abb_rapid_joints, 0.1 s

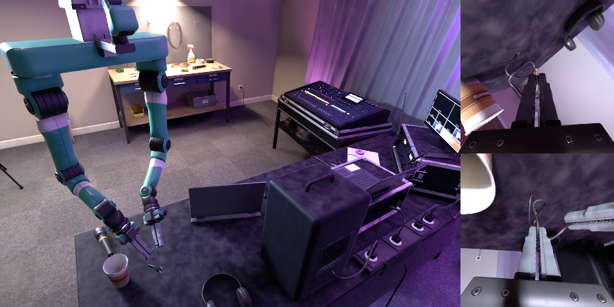R joints -8 -11 94 17 -50 -10, 328 -100 130, 52 30 -80, -24 95 19, 4. L joints -56 -4 59 85 30 -103, 305 -36 113, 83 -33 -45, 55 65 53, 5. Torso joints 444. Base. Camera 1018 -356 1007, -60 61 -52, 70 71 2
T_ROB_R: MoveAbsJ [-7.8,-11.2,94.3,17.0,-49.7,-10.0], vmax, fine, tool0;
T_ROB_R: g_MoveTo 3.8;
T_ROB_L: MoveAbsJ [-56.2,-3.8,59.0,84.7,30.5,-102.7], vmax, fine, tool0;
T_ROB_L: g_MoveTo 5.4;
Set_torso [444.1];
Set_base [0.0,0.0,0.0];

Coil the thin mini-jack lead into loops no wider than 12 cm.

T_ROB_R: MoveAbsJ [-7.8,-11.2,94.2,17.0,-49.1,0.1], vmax, fine, tool0;
T_ROB_R: g_MoveTo 0.0;
T_ROB_L: MoveAbsJ [-55.6,-2.4,57.1,83.5,30.1,-101.6], vmax, fine, tool0;
T_ROB_L: g_MoveTo 0.5;
